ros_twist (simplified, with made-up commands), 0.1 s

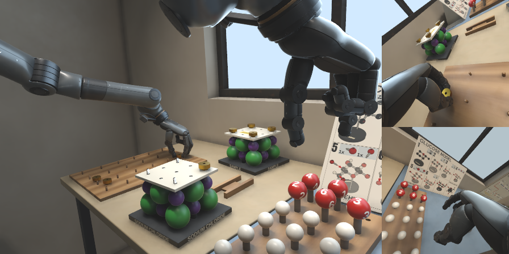R 502 -400 244, 0 0 -100, 92 -40 0, 40, tips 17 8 124, 27 84 125, 6 44 75, -13 40 67. L 704 255 28, 0 -1 -100, -73 68 -1, 19, tips 16 -27 123, 25 -62 125, 6 -63 124, -13 -40 60. Base. Camera 174 -570 329, 57 80 -20, 80 -59 -8

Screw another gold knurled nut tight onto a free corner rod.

right_twist: {linear: {x: 0.000, y: 0.000, z: 0.000}, angular: {x: 0.00, y: 0.00, z: 0.00}}
right_gripper: {position: 0.039}
right_thumb: {thumb_x: 0.000, thumb_y: 0.000, thumb_z: 0.000}
right_index: {index_x: 0.000, index_y: 0.000, index_z: 0.000}
right_middle: {middle_x: 0.000, middle_y: 0.000, middle_z: 0.000}
right_ring: {ring_x: 0.000, ring_y: 0.000, ring_z: 0.000}
left_twist: {linear: {x: 0.000, y: 0.000, z: 0.000}, angular: {x: 0.00, y: 0.00, z: 0.00}}
left_gripper: {position: 0.005}
left_thumb: {thumb_x: 0.000, thumb_y: 0.000, thumb_z: 0.000}
left_index: {index_x: 0.000, index_y: 0.000, index_z: 0.000}
left_middle: {middle_x: 0.000, middle_y: 0.000, middle_z: 0.000}
left_ring: {ring_x: -0.001, ring_y: -0.010, ring_z: -0.009}
cmd_vel: {linear: {x: 0.000, y: 0.000}, angular: {z: 0.00}}
